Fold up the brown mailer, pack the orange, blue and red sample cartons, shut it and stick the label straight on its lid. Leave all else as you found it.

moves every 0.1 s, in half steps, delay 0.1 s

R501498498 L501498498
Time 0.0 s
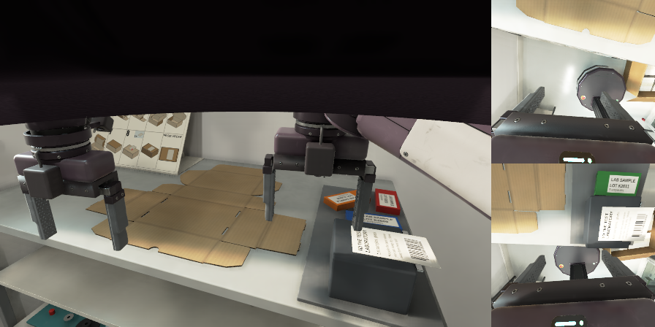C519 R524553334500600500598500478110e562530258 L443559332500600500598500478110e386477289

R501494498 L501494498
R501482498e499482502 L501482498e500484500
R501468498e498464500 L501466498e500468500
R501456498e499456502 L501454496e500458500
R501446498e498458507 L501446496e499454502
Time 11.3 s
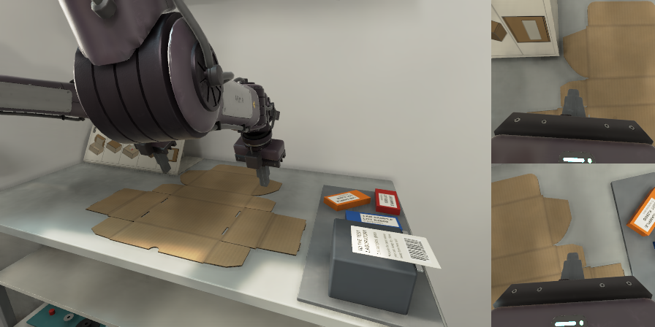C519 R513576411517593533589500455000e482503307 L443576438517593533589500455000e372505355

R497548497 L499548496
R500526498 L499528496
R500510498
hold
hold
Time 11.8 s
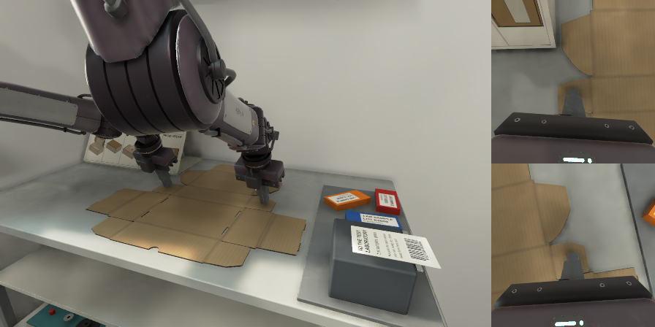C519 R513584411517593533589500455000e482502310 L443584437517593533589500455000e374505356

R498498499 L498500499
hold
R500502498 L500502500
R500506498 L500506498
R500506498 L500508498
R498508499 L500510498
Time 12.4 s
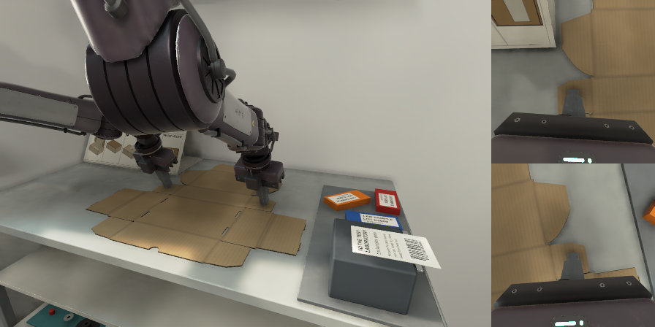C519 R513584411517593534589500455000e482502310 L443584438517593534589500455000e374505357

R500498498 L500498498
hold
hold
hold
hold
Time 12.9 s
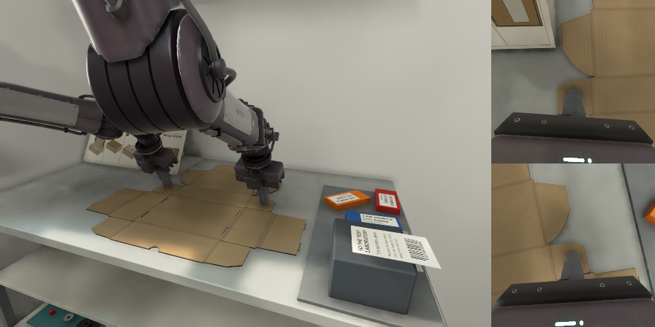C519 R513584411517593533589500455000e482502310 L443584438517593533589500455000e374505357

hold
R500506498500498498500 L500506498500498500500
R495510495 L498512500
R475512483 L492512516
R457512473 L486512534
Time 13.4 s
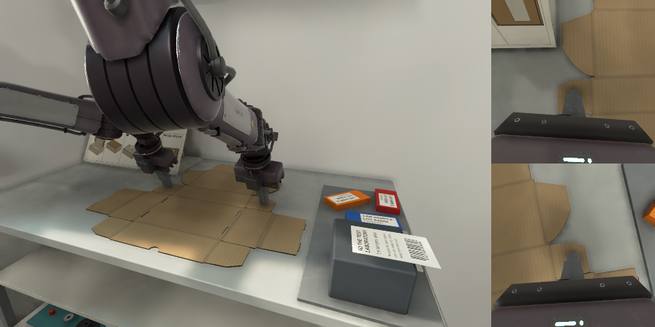C519 R512584410518592534589499455000e482502309 L443584439517593534589500455000e375504358

R464512480 L484512529
R481512490
hold
hold
R495512495 L479492507
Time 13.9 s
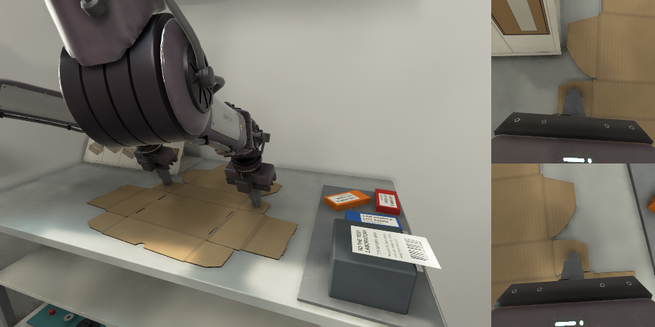C519 R508584408518592534589499455000e480504306 L442584442517593533589500455000e376504360

R499512496 L464478511500498500500
L453486518502496500500
L449506519500496500500
L468516512
L492516502
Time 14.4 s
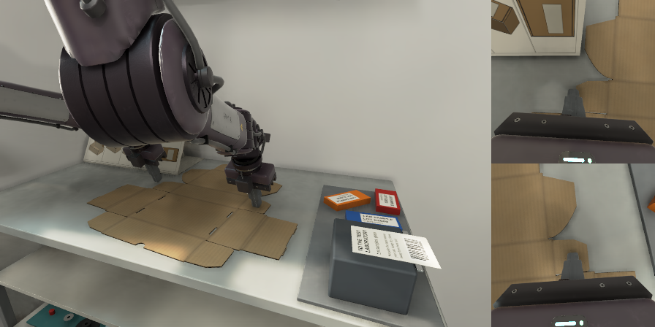C519 R508584408518592534589499455000e480504306 L431584446516593534590500457000e371505359

L513508493
L524502488
L518502491
L511500495
L511494495
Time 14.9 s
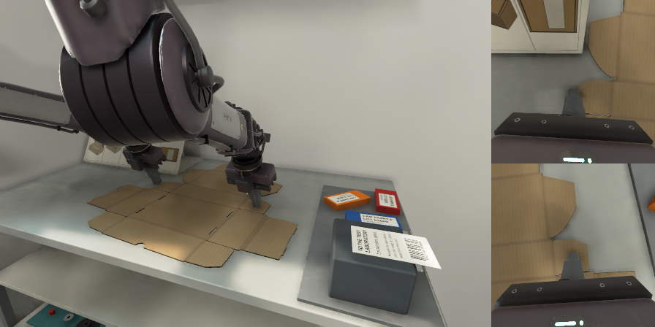C519 R508584408518592534589499455000e480504306 L433585445515593534591500458000e372504359

L513486493
L518472491
L522462489
L525460486
L529462485
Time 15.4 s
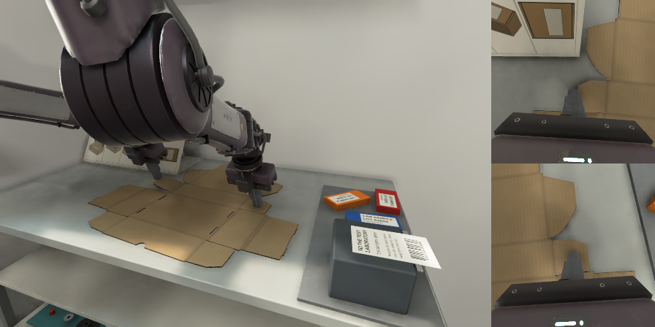C519 R509584408518592534589499455000e480504306 L434579445515593534591501458000e371505357

L531466484
L527470485
L500480498
L470494511
L459516518
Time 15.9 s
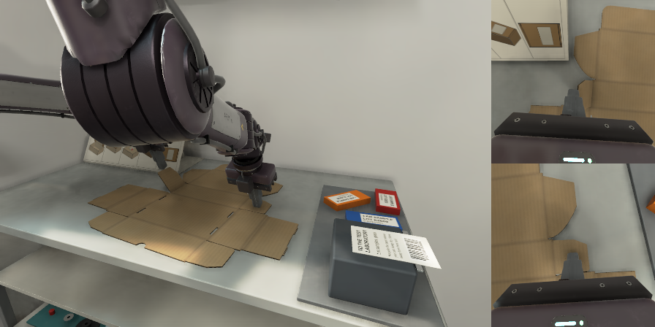C519 R509584408518592534589499455000e480504306 L437571443516593534590500457000e370505356

L466540514
L482554509
L498552500
L515522492
L526490488
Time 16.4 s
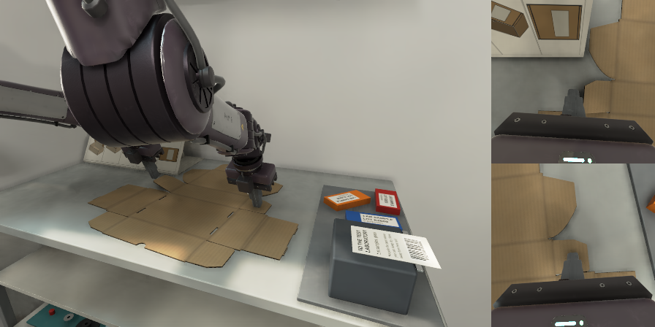C519 R509584408518592534589499455000e480504306 L433582445516593534590500457000e371505358

L528472487
L527468485
L538472478496500493500
L549476472494500485500
L558482467491502482500
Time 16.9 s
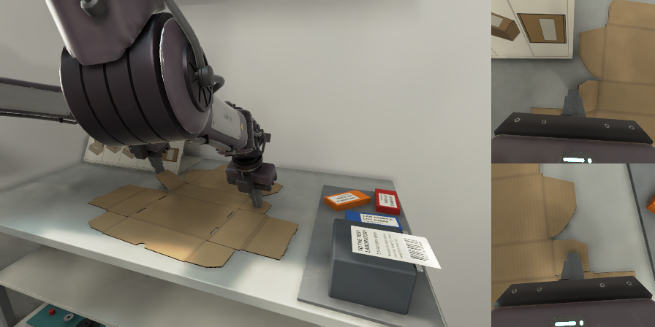C519 R509584408518592534589499455000e480504306 L441574441521592532591494458000e373505355

L557488472489500480500
L554492475491500480500
L552502475493500481500
L546516477492500483500
L542526479492500485500
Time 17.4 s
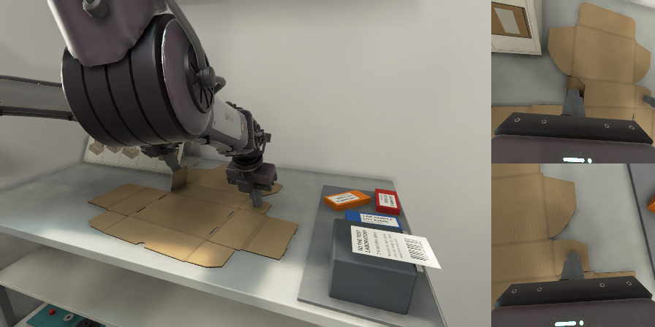C519 R509584408518592534589499455000e480504306 L454573435535590525588477459000e383505350

L535536483492500483500
L527542485494500483500
L514538490495500489500
L505530495
L500516498500500498500
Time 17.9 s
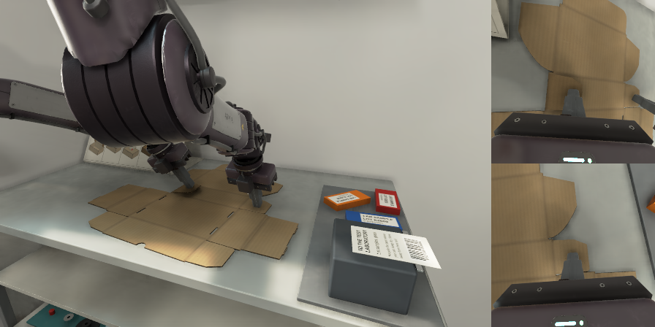C519 R509584408518592534589499455000e480504306 L462583431547586520584463460000e387503352

hold
hold
R512492491
R534478486499498502500
R554484487500498500500
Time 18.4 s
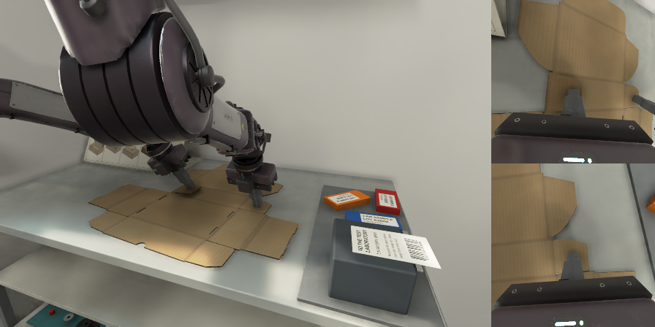C519 R512582406517593534590500456000e481504304 L462583431548586520584463460000e387503352

R556508484500496500500
R535518490
R508516498
R487508505
R476502510
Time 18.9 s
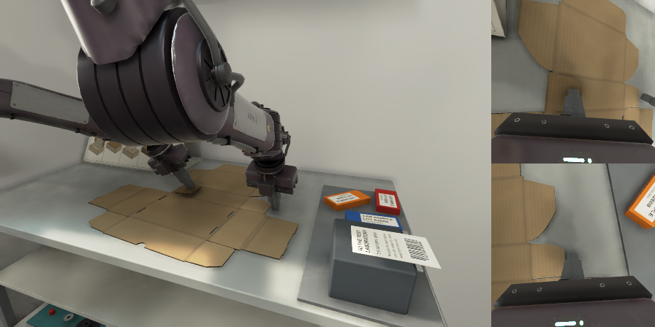C519 R519585404516593534590500457000e484503305 L462583431547586520584463460000e387503352

R482502509
R487500507
R487494505
R485486506
R482474509
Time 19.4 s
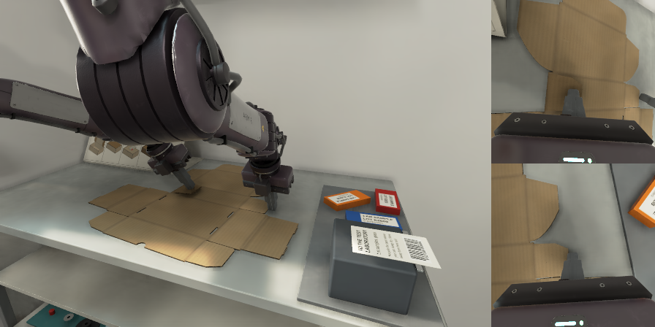C519 R518584405518593533590499456000e483503305 L462583431547586520584463460000e387503352

R476464512
R470460513
R468462514
R466468514
R470472513
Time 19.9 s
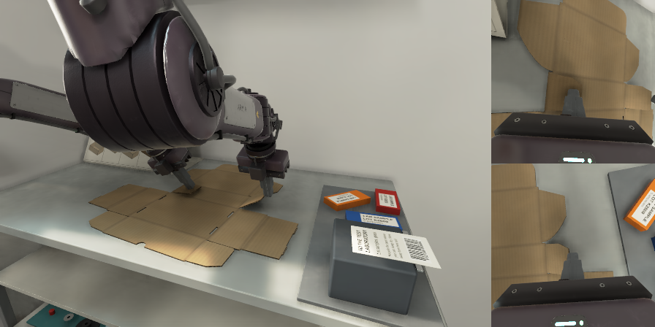C519 R514574407518593533590499457000e482504303 L462583432547586520584463461000e387503352

R498482500
R529494485
R541516482
R531540484
R517554492
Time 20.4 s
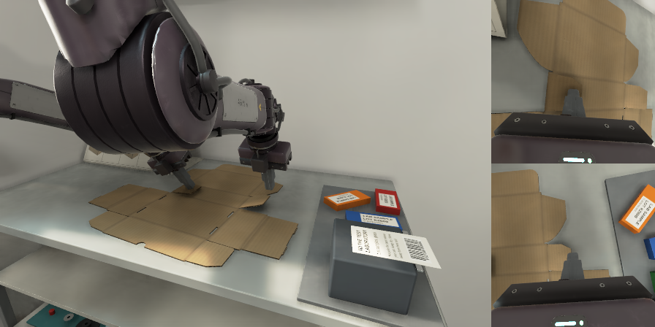C519 R518574405516593534590499457000e482504302 L462583432548586520584463461000e387503352

R502552500
R485524506
R472490511
R470470513
R468468514500500502500
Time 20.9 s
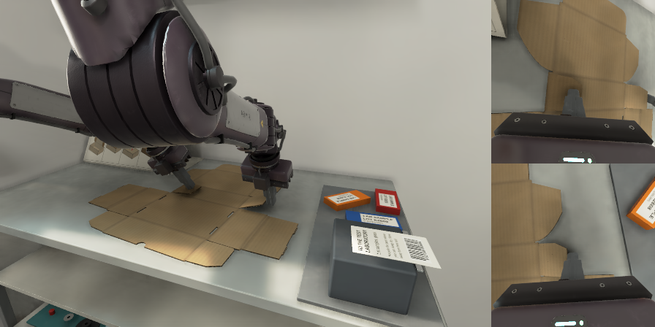C519 R516580406517593534590499457000e482504304 L462583432547586520584463461000e387503352

R457472519504500509500
R444478524508500515500
R436486526509498520500
R443486526510500522500
R445496526509500520500
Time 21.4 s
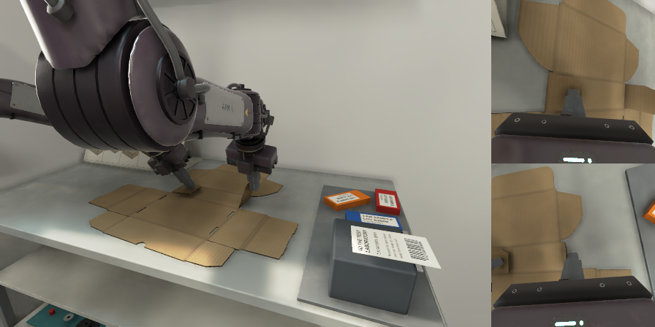C519 R502572412504592540589515457000e474505306 L462583432548586520584463460000e387503352

R446508525508500517500
R452522522508500517500
R459534518508500517500
R470540513508500515500
R480540509508500515500
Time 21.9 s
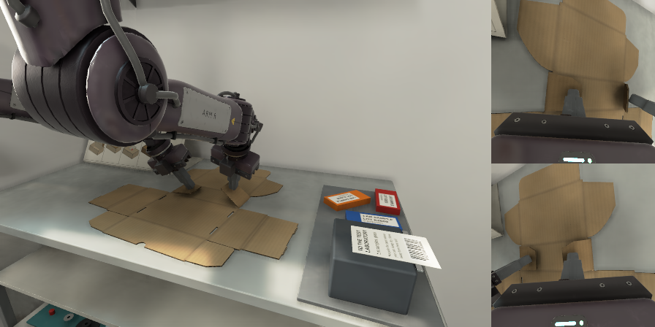C519 R490579418490588547586532459000e469503311 L462583432548586520584463460000e387503352

R488526503504500509500
hold
hold
hold
hold
R500460498 L500474498e490502500
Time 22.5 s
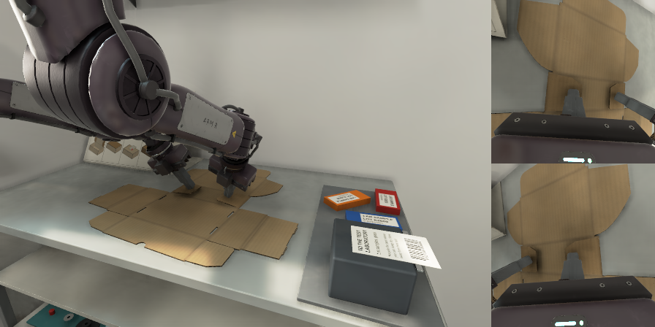C519 R489582419486586548584536460000e469503313 L462582431547586520584463461000e387503352

R497422497500496500500 L500436498499504502514e480506495
R491424480503478495500 L499424496506518501507e485504497
R482452459506458490500 L497444486510532500509
R478476450507446486500 L500468482514546499500
R477492446507442486500 L501490479515554501514
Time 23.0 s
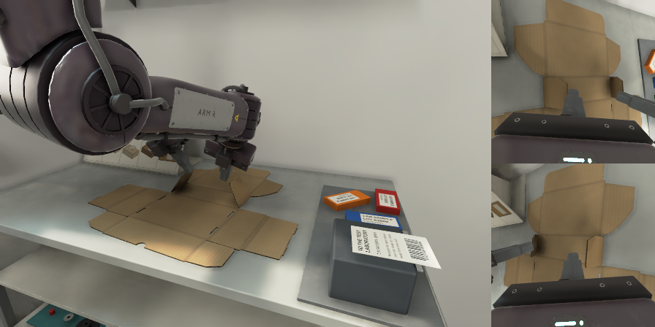C519 R485568412479586547594531486000e466505305 L462569429551585514572466440004e383505351

R477498446507440486500 L502502481515558501500
R477500446507438486500 L500502482516558500505
R478498444507438486500 L499502478516558500500
R476498442507440486500 L496502476516558498506
R476498442506440484500 L496502476516558498500
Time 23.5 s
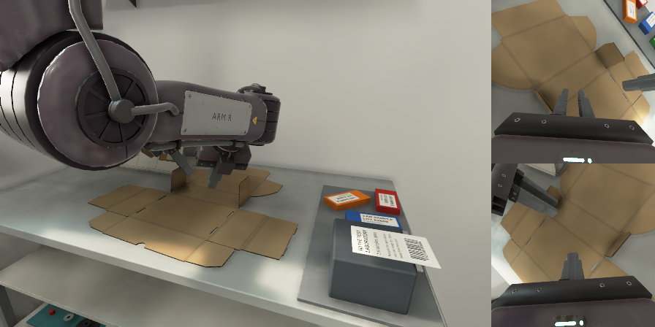C519 R478567396465587536587515547000e469506300 L462570423554584496522481405025e380503360

R476500442506438484500 L499504478516556500505
R474502436507438486500 L499506478516556500500
R467504434507440486500 L500506475516556500506
R456510428505448488500 L502512473516558500500
R444516423504456491500 L507520471515554501500
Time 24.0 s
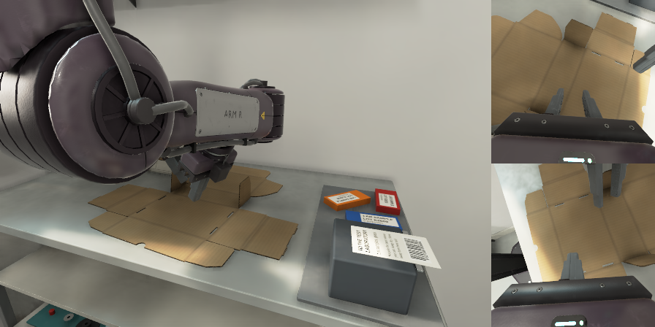C519 R468569378462590521551502586000e473507292 L463573417548586481468497405036e380499371

R437520425502472493500e479502437 L523540466510536500500
R432526432501490498500e468500427 L534554463504516499500
R429528435e471494425 L523538476
R434526440e481490430
R459516465 L500498500
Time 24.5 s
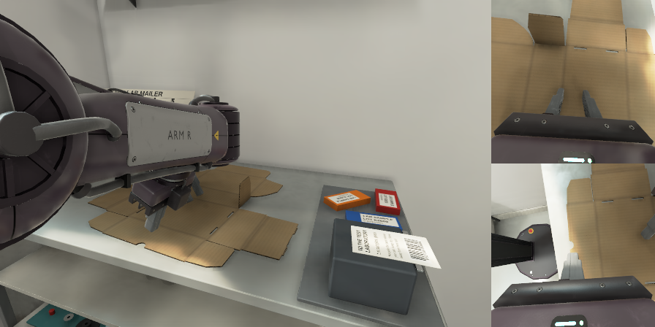C519 R451575362462591519543500590000e466506272 L468581411545586478457499410036e386496374

R485504489
hold
hold
R500500498
hold
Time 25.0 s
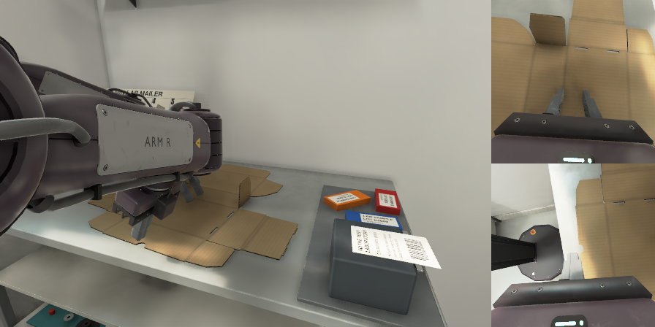C519 R449576360462590519543500590000e466505270 L468581411545586478457499410036e386496374

L497496495
L499496494
hold
hold
hold
hold
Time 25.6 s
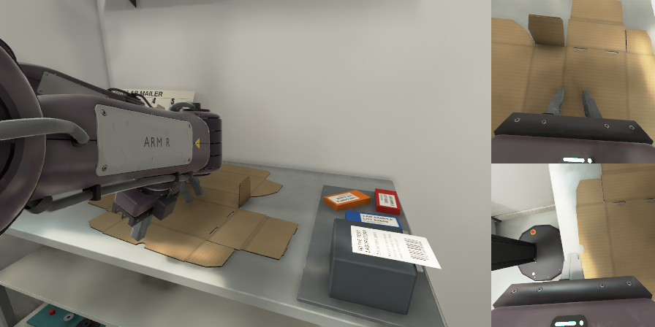C519 R449576360462591519543500590000e466505270 L468581411545586478457499410036e386496374

R501526498 L498508499
R501550498 L497518497
R501544498 L499522496
R502524501 L501520498
R505510511 L499516496
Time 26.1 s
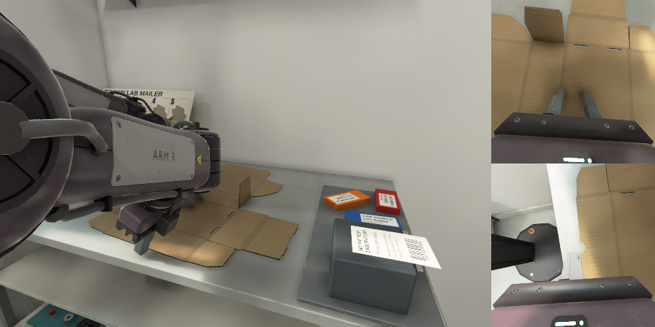C519 R450585360462590519543500590000e469505271 L468584411546586478457500410035e387495375

R510502522 L499516496500500502500
R512502524
R505500511
R504494509
R505486511
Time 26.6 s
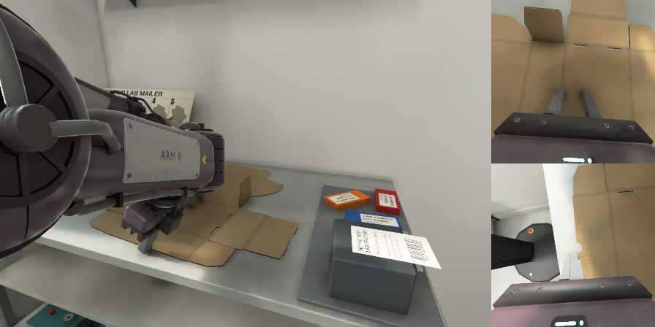C519 R451585362462591518543501590000e470506274 L469584411546586479457500410036e388494376

R505474513
R506466515 L496516491
R506462517504500499500
R507462521e487502513
R510464522
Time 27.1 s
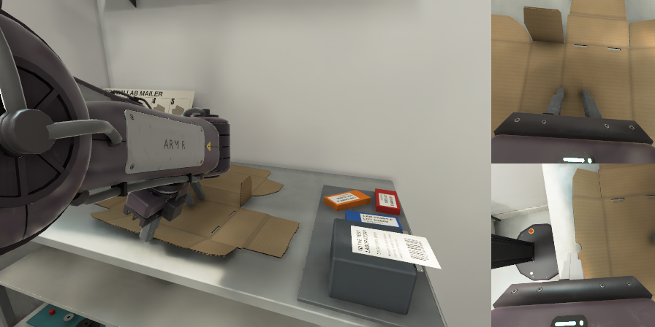C519 R452577365462591517543501590000e468507276 L469584412546586479457501410035e388494375

R510464526
R511466528
R510470522
R495476495
R481488465
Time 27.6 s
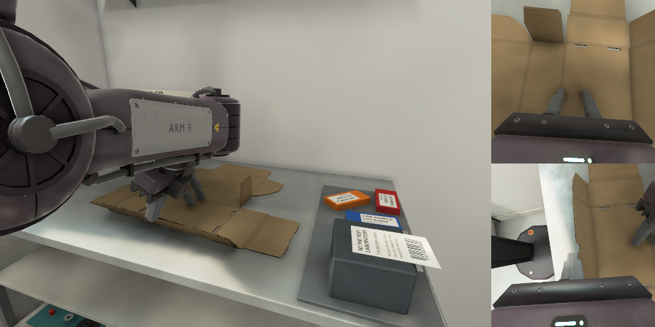C519 R452569367462591519543500590000e465507280 L469584412546586478457500410035e388494375

R478518452
R485544463
R491560482
R500560498
R507528513
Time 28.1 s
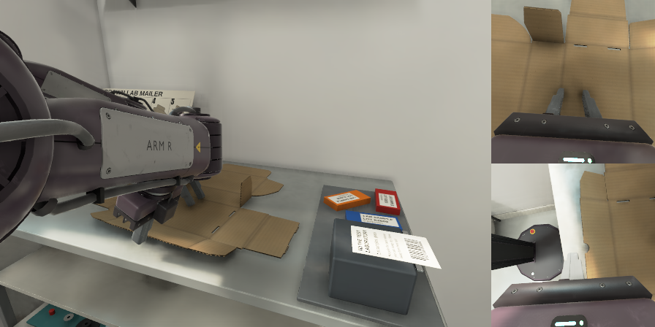C519 R450581361462591519543500590000e468506271 L469584412546586479457501410035e388494375

R512492524e496504526
R512474524
R510468522
R512466526
R516466533
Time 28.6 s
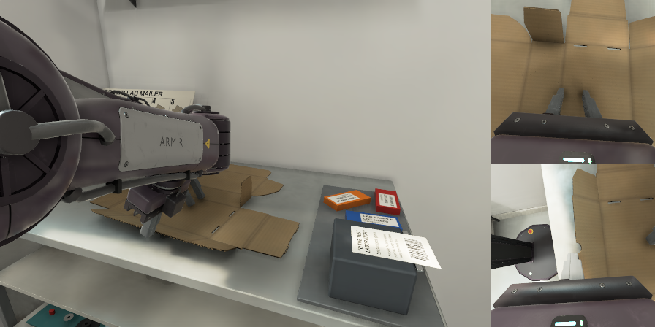C519 R453575367462591518543500590000e467507277 L469584412546586479457501410035e388494375

R524472541
R534480545
R546490544
R557500540
R557504531e524498539
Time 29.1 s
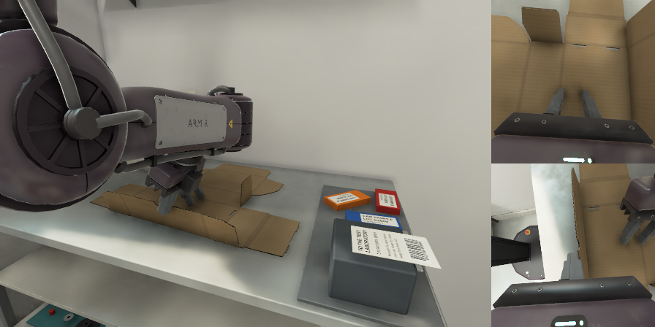C519 R461571376461590519542500591000e470507290 L469584412546586479457500410035e388494375

R552506529
R541514533
R534524539
R525536535
R519544526
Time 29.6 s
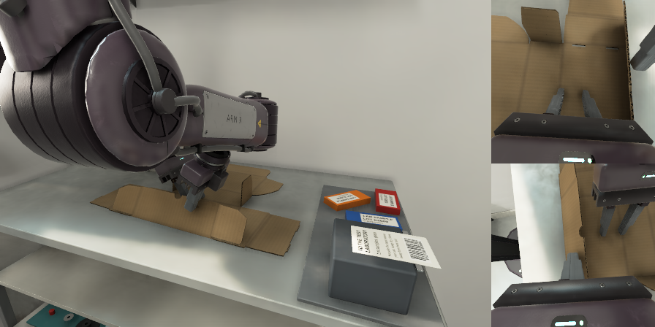C519 R471577387461590519542499591000e477506299 L469584412546586479457501410035e388494375

R513546513
R512548507
R509546504
R509544502
hold
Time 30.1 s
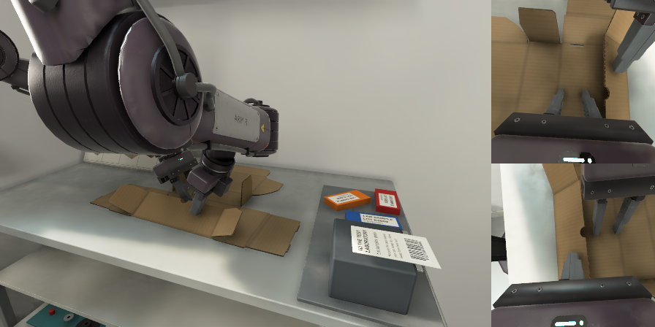C519 R471579388461590520542498591000e480504302 L468584411546586479457501410035e389494376

hold
hold
hold
hold
hold
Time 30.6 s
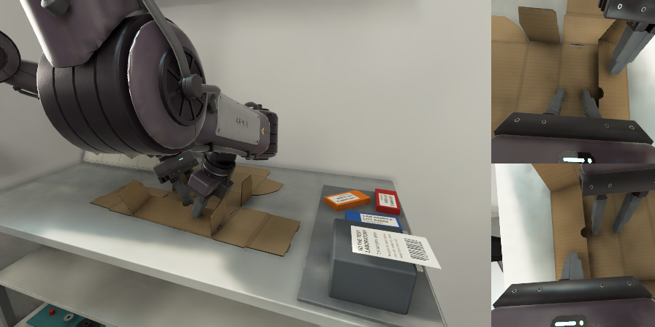C519 R472581389461590520542498591000e480505302 L469584411546586479457500410035e388494375

hold
hold
hold
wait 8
R504518491
R496488476
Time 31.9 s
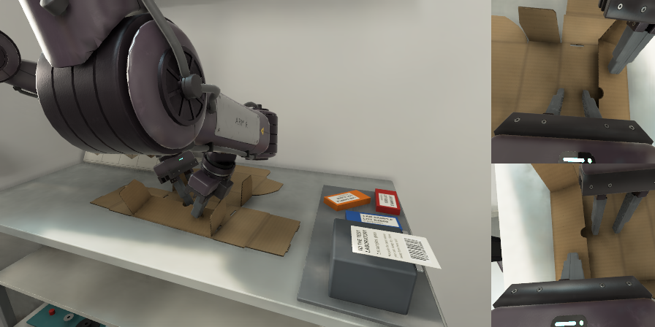C519 R472581389461590520542498591000e480505302 L469584411546586479457500410035e388494375

R490456457494504499500
R485450438490516502500e454512456
R486464427487530505500
R492488432481542507500
R497504443478552510500
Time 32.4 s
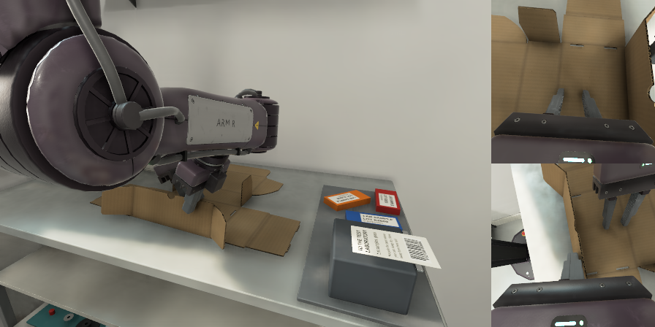C519 R469571373463591519561508579000e468507289 L469584411546586478457500410035e388495375

R499510447476556510500
R500510449476556510500e450496471
R506514455478556510500e452494481
R514516464478554510500
R520518471478554510500
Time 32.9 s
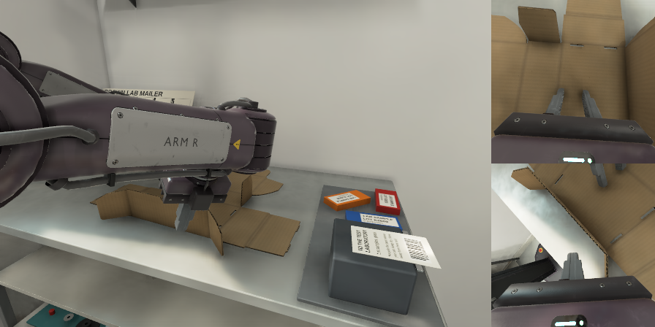C519 R470574361464591519590529532000e456506282 L469584411546586478457500410035e388495375

R525520475476554510500
R527520477476554510500
R527520477478556510500e495498497
R525520477477556508500e502500493
R526518479479550507500e509502494
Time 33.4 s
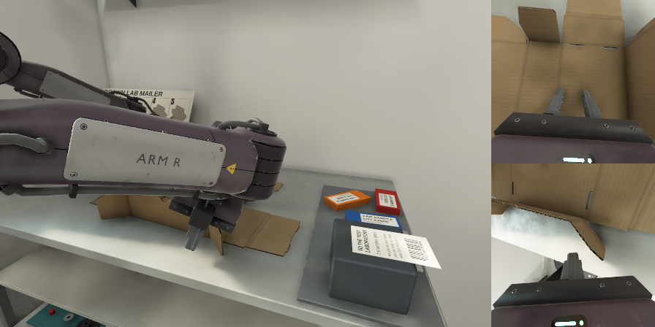C519 R477579354465592518590538480000e452506283 L469584411546586478457500410035e388495375

R516510488487530505500e510502498
hold
R500500500
hold
hold
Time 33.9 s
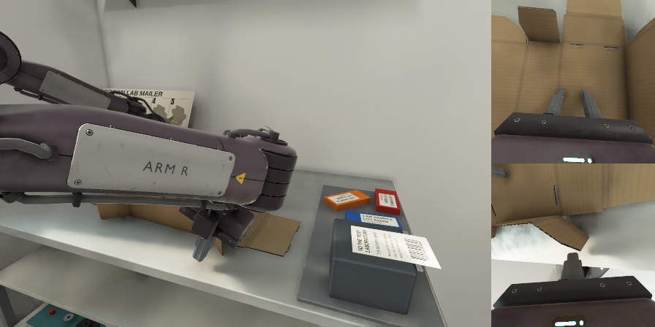C519 R479581352465592517583539461000e454506283 L469584411546586478457500410035e388495375

Re523502484
Re549504472
R502500500500500500500e560504467
Re562500468
Re565496470
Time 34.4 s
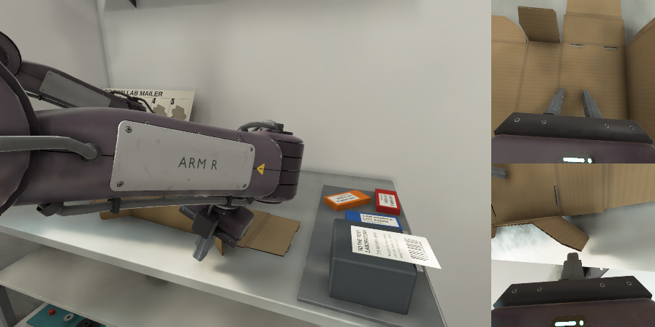C519 R479581352466592517584538461000e466506276 L469584411546586478457500410035e388494375

Re568492473
Re569490477
Re569486479
Re568482484
Re569480489
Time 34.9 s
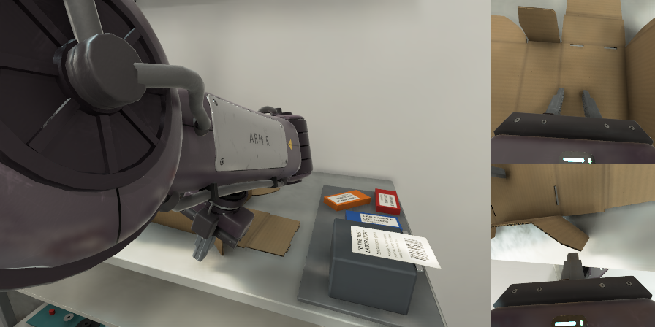C519 R479581352465592517584538461000e485503269 L469584411546586478457500410035e388494375

Re568478494
Re565474499
Re564472501
Re561470506
Re558470511
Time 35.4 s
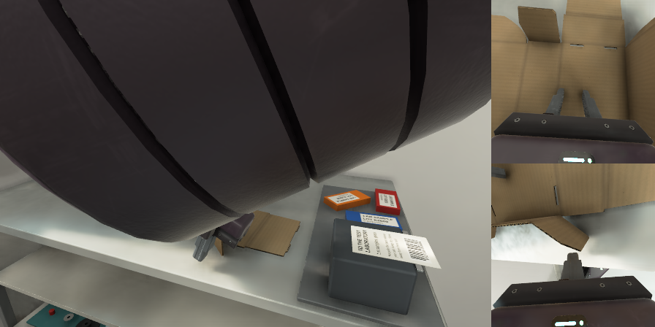C519 R479581352465592517584538461000e503496269 L469584411546586478457500410035e388494375

Re557468513
Re553468516
Re548468519
R501500504e543470523
R514502523e525484535
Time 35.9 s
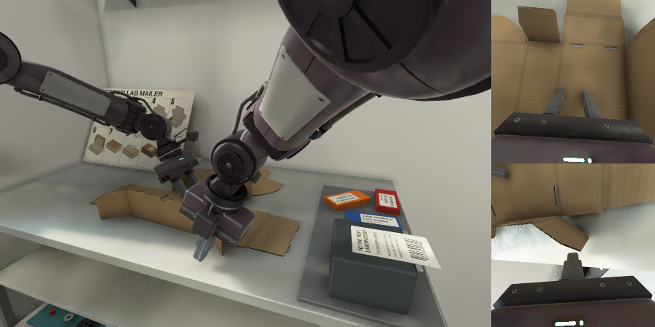C519 R479581352465592517584539461000e517487274 L469584411546586478457500410035e388495375

R532504546500498500500
R545504549500496500500
R553502547
R547500550
R536500557
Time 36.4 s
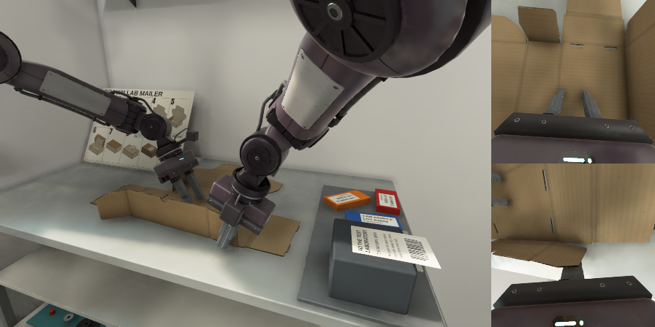C519 R492582367465592516584539462000e518487287 L469584411546586478457500410035e388494375

R516500564
R494498567
R471498560
R455500552
R443500535
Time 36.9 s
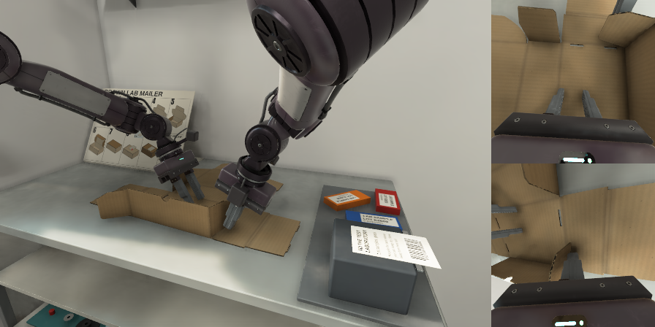C519 R488583382465592516584539462000e513490302 L469584411546586478457500410035e388495375

R434498516
R438498499
R451500485
R470502487
hold
